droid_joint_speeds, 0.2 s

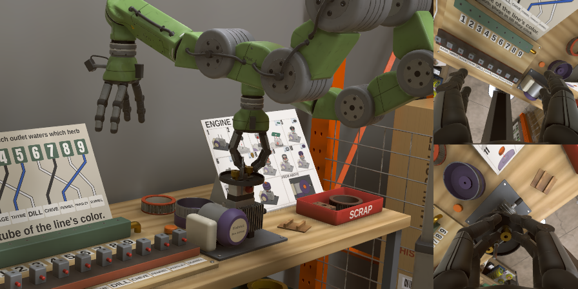R joints 11 -28 74 62 128 137 -91, 442 -270 193, -1 0 -100, -88 -47 0, 13, tips 18 -14 147, 18 15 146, -18 17 146, -18 -17 147. L joints -15 34 52 24 125 141 -121, 628 51 329, 0 0 -100, 14 -99 0, 126, tips 18 74 147, 18 -74 147, -18 -74 147, -18 74 147. Torso joints 844. Base. Camera -260 1416 635, 42 -88 -21, -90 -44 5

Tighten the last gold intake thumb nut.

[0.03, -0.01, -0.10, 0.15, -0.01, 0.05, 0.43, 0.94, 0.000, 0.007, 0.000, 0.000, -0.008, -0.002, 0.000, -0.019, -0.002, 0.000, -0.005, -0.002, 0.00, -0.01, 0.01, 0.00, 0.00, 0.00, 0.00, 0.00, 0.000, 0.000, 0.000, 0.000, 0.000, 0.000, 0.000, 0.000, 0.000, 0.000, 0.000, 0.000, 0.000, 0.000, 0.000, 0.00]
